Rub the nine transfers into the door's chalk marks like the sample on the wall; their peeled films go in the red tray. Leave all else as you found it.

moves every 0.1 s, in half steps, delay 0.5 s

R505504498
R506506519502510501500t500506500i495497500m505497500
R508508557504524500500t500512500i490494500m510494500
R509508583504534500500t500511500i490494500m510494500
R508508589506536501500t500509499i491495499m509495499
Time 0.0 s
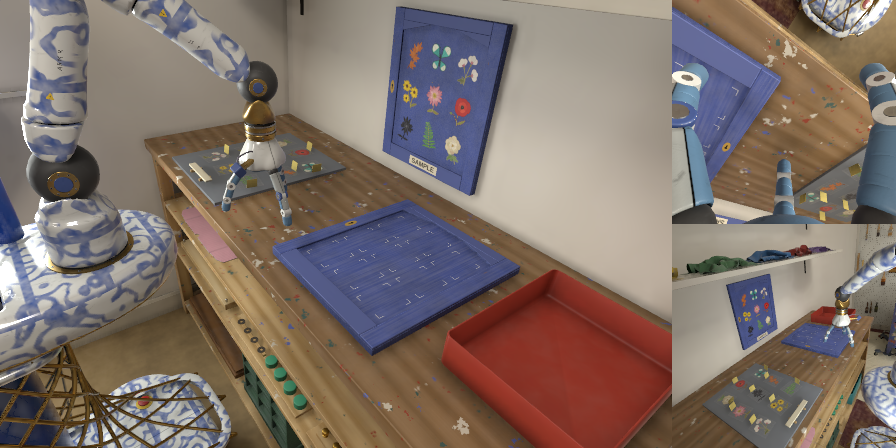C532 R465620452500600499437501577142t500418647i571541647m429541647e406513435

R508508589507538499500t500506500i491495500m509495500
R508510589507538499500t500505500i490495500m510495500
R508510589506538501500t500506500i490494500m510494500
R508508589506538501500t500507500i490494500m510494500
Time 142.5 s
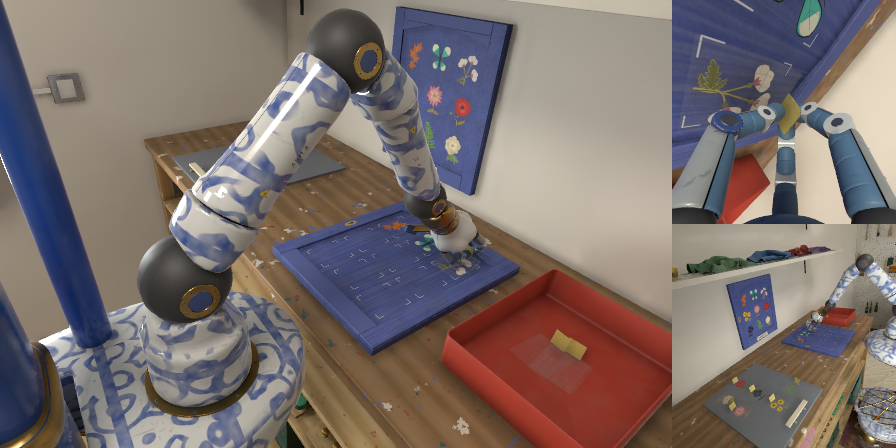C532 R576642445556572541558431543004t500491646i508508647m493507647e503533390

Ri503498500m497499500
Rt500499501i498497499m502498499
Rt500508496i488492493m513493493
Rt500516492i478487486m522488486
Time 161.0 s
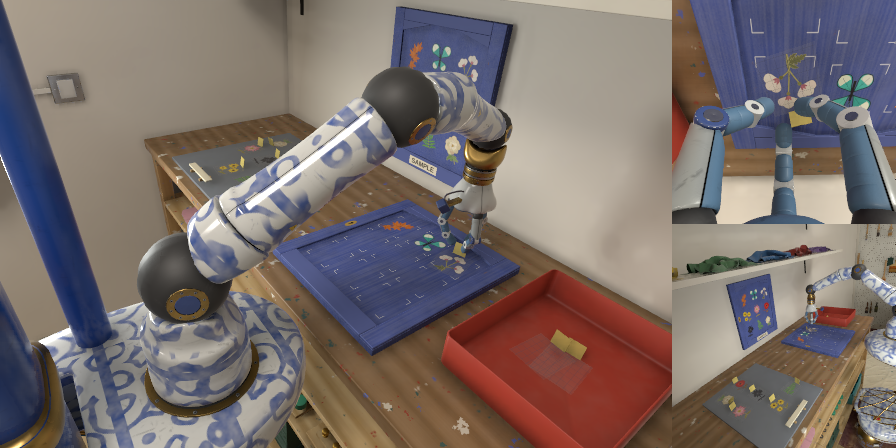C532 R571635442498600499501501600023t500480646i517510646m483510646e520547385

R507486533502544496500e477506538
R503492520502524496500e485500519
hold
hold
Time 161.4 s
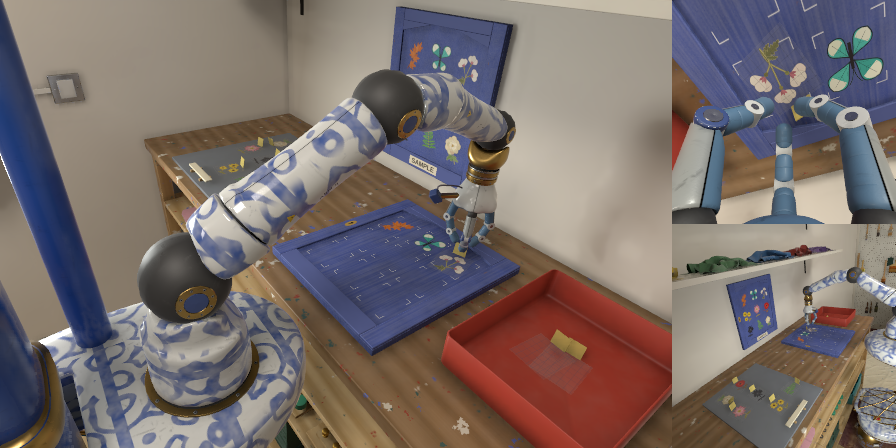C532 R574635447498600499543502590024t500480646i517510646m483510647e516551397

R500502500
hold
R502510501
R508530502
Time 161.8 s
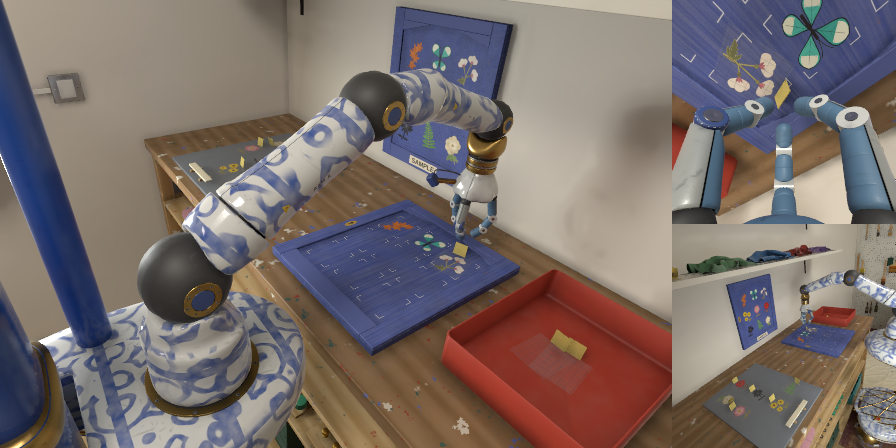C532 R575633452500600500561500579024t500480646i517510646m483510647e513553403

R512544502
R508544502
R501536498
R497532496
R499526497
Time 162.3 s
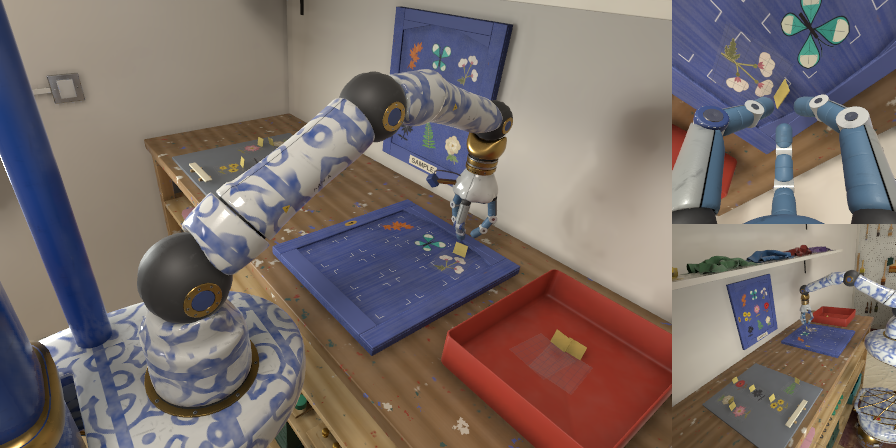C532 R575635452500600500561500579024t500480646i517510646m483510647e514554403

R498516499
hold
hold
hold
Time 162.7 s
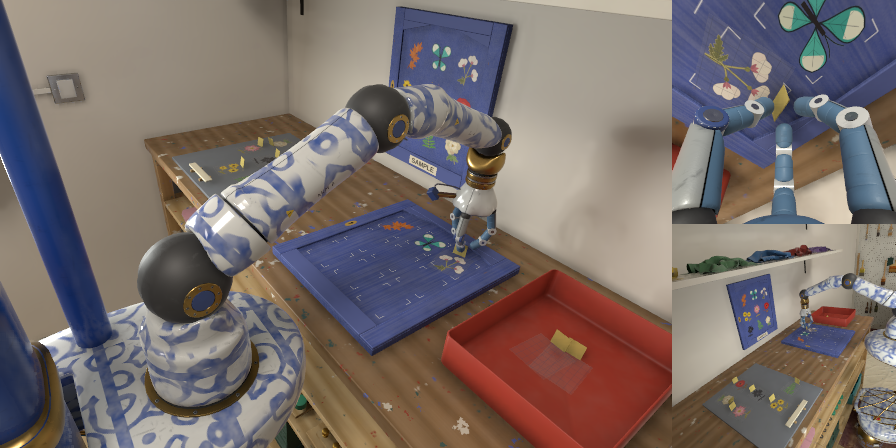C532 R576643452500600500561500579024t500480646i517510646m483510647e515558404

R499500497t500504500i496498500m504497500
R498498495500502500500m505497500
R497498496t500505500i496498500m505497500
Rt500505500i496497500m505497499
Rt500504500i496497500m505497499
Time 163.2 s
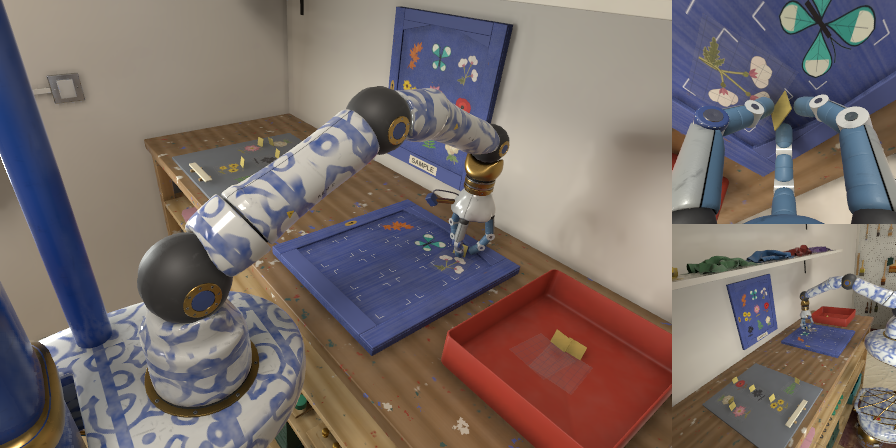C532 R576645452500600500561500579024t500480646i517510646m483510647e516558404

Rt500505500i496497500m505497500
Rt500505500i495498500m504498500
Rt500505500i495498500m504498500
Rt500499500i495497500m501500500
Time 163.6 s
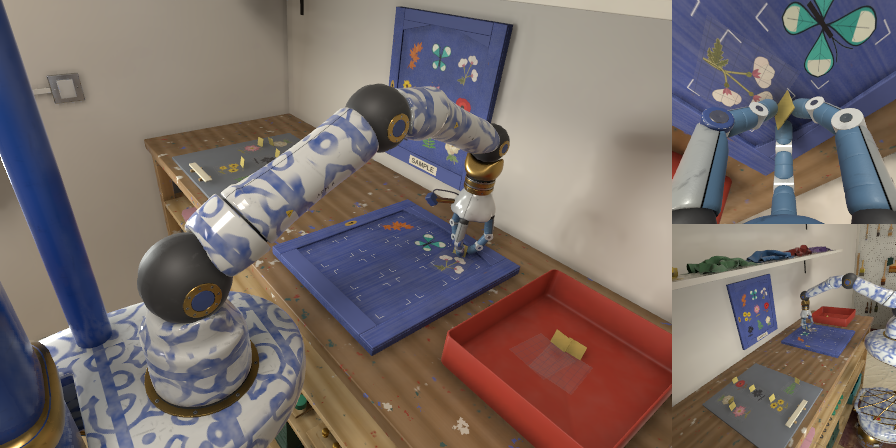C532 R576644452500600500562500579011t500487646i512507647m489506647e515557404

Rt500501499i498498499m501499499
R501504498500502500500t500506497i495496496m506495496
R508504493500514500500t500513493i486491489m515491490
R514504487500526500500t500519489i478487483m523487483
